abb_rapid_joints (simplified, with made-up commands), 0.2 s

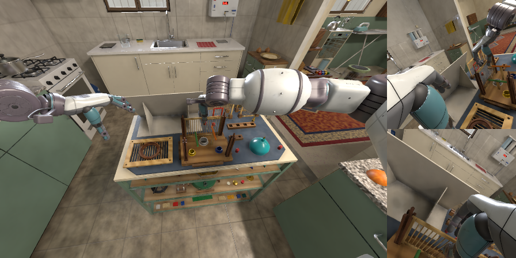R joints 110 55 -92 122 44 -78 82, 703 -192 186, 4 -1 -100, 99 -16 4, 27, tips 21 34 153, 30 81 155, 6 81 155. L joints 115 72 -90 122 90 -36 10, 646 181 280, 8 -29 -95, -72 65 -25, 119, tips 21 14 152, 30 -130 154, 6 -130 154. Torso joints 450. Base. Head -14 46. Camera 209 -19 628, 68 -16 -72, -24 -97 0
T_ROB_R: MoveAbsJ [109.7,55.1,-91.6,121.7,44.2,-78.3,81.7], v10, fine, tool0;
T_ROB_R: g_MoveTo 26.7;
T_ROB_R: Set_thumb [20.9,34.1,153.4];
T_ROB_R: Set_index [30.0,80.9,154.9];
T_ROB_R: Set_middle [5.7,81.5,154.7];
T_ROB_L: MoveAbsJ [115.0,71.6,-90.4,122.3,90.0,-36.4,10.0], v10, fine, tool0;
T_ROB_L: g_MoveTo 119.0;
T_ROB_L: Set_thumb [21.4,13.5,151.9];
T_ROB_L: Set_index [29.9,-129.6,153.6];
T_ROB_L: Set_middle [5.8,-130.1,154.5];
Set_torso [450.3];
Set_base [0.0,0.0,0.0];
Set_head [-13.6,45.7];

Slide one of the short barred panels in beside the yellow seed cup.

T_ROB_R: MoveAbsJ [111.9,55.3,-91.4,122.0,46.4,-79.1,80.9], v150, fine, tool0;
T_ROB_R: g_MoveTo 29.0;
T_ROB_R: Set_thumb [20.9,33.1,153.4];
T_ROB_R: Set_index [30.0,82.9,154.9];
T_ROB_R: Set_middle [5.7,83.5,154.7];
T_ROB_L: MoveAbsJ [114.9,71.6,-90.4,122.4,90.0,-36.4,10.0], v10, fine, tool0;
Set_base [0.0,-0.1,0.0];
